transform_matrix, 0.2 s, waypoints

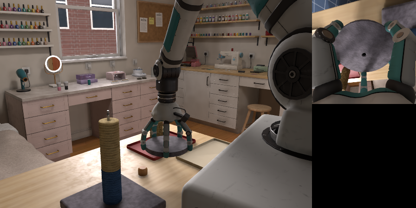R 489 -236 169, 0 0 -100, 96 26 0, 142, tips 0 -80 147, 75 -24 147, 47 64 147, -46 63 147, -73 -24 147. Camera 22 453 519, 58 -78 -25, -80 -60 -1
matrix: -0.264 0.964 0.001 0.489 0.964 0.264 -0.002 -0.236 -0.003 0.000 -1.000 0.169; gripper: 0.142; thumb: 0.000 -0.080 0.147; index: 0.075 -0.024 0.147; middle: 0.047 0.064 0.147; ring: -0.046 0.063 0.147; little: -0.073 -0.024 0.147

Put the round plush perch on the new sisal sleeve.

matrix: -0.375 0.927 0.003 0.496 0.927 0.375 0.000 -0.218 -0.001 0.002 -1.000 0.221; gripper: 0.127; thumb: 0.000 -0.062 0.150; index: 0.048 -0.015 0.149; middle: 0.030 0.041 0.149; ring: -0.029 0.041 0.149; little: -0.046 -0.015 0.148
